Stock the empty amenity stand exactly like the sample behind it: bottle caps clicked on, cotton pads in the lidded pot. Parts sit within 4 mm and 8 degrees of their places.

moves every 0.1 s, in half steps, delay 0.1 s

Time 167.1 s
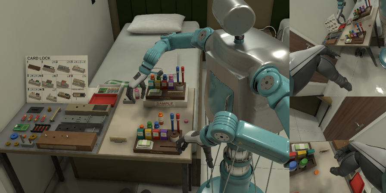C534 R473713572500600500408500460032t515523624i523571626m506571626e522673651 L528684438499600500572501431096t515512623i521394624m504394625e608661406

R500604500502500501500
R501606498
R501602498
R502588501
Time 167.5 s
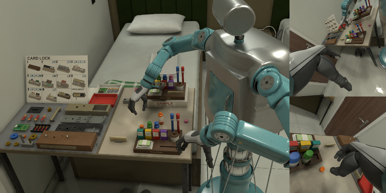C534 R473735572500600501408500460033t515523624i523571626m506571626e526682649 L528685438499600500572501431096t515512623i521394624m504394625e608661406

R502570501
R500546500
R500526500500498500500
R500510500
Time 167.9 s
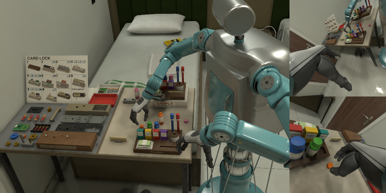C534 R473748572500600501408500460033t515523624i523571626m506571626e528687647 L528684438499600500572501431096t515512623i521394624m504394625e608661406

hold
hold
R500506500
R500514500
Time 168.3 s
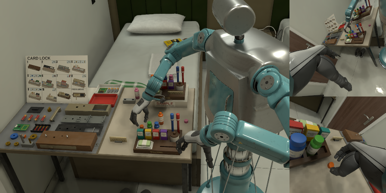C534 R473750572500600500409500459033t515523624i523571626m506571626e528687647 L528684438499600500572501431096t515512623i521394624m504394625e608661406

R500522500
R500526500t500503500i500495499m500496499
R500522500t500506500i500493499m500494499
R500516500
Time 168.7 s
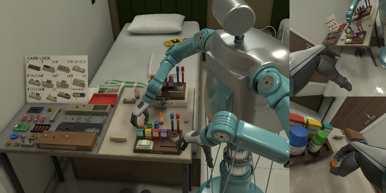C534 R473754572500600501409500459027t515526624i524567625m506567625e528689646 L528685438499600500572501431096t515512623i521394624m504394625e608661406

R500510500t500505500i500496500m500495500
Rt500504500i500496500m500496500
Rt500504500i500496500m500496500
Rt500505500i500496500m500495500
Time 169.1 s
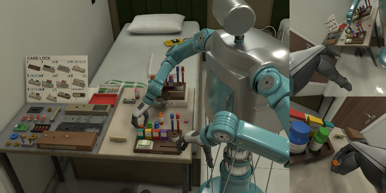C534 R473755572500600500409500459018t515529625i524562625m506562625e529690645 L528684438499600500572501431096t515512623i521394624m504394625e608661406

Rt500501499i500501500
Rt500504499i500499500m500500499
Rt501508498i500497499m500499499e493492501
Rt500507498i500497499e481478502
